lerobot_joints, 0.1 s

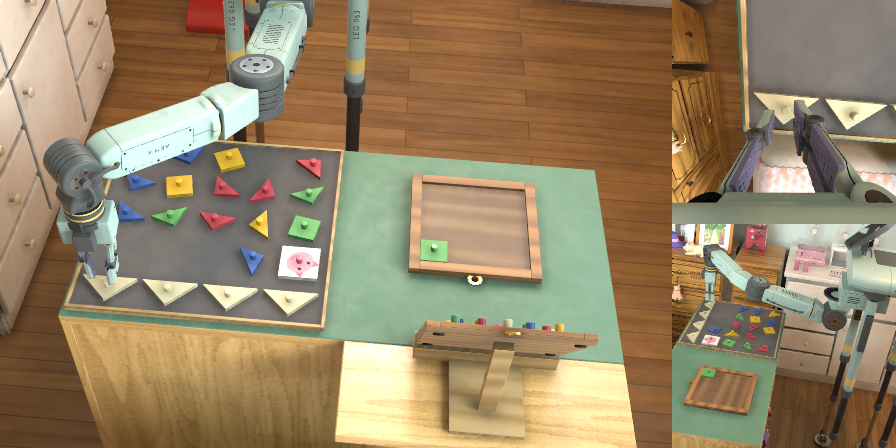R joints -4 100 90 51 82 97 127, 848 -246 804, -1 0 -100, -10 100 0, 24. Torso joints 524. Base. Camera 1782 208 2022, -66 -4 -75, -9 100 3
{"j1.pos": -4.4, "j2.pos": 100.0, "j3.pos": 89.9, "j4.pos": 51.3, "j5.pos": 82.0, "j6.pos": 96.8, "j7.pos": 127.2, "grip.pos": 20, "t1.pos": 524.1, "forward.pos": 0.0, "left.pos": 0.0, "turn_left.pos": 0.0}

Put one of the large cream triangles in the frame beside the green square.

{"j1.pos": -5.0, "j2.pos": 99.5, "j3.pos": 90.1, "j4.pos": 52.2, "j5.pos": 82.3, "j6.pos": 95.9, "j7.pos": 127.3, "grip.pos": 20, "t1.pos": 524.2, "forward.pos": -0.1, "left.pos": 0.2, "turn_left.pos": 0.0}
